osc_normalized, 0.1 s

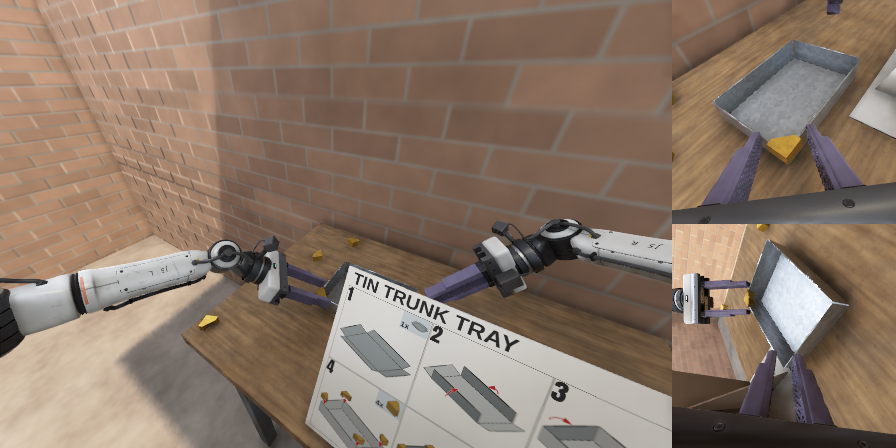R 541 -148 115, -12 78 -62, 10 -61 -79, 20. L 564 116 55, 30 -73 -62, -93 -38 0, 57. Base. Camera 158 14 531, 83 13 -54, 16 -99 0

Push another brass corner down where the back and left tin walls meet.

[0.000, 0.000, 0.000, 0.000, 0.000, 0.000, 0.69, -0.015, 0.053, 0.064, 0.001, 0.001, 0.027, 0.10, 0.000, 0.000, 0.000]
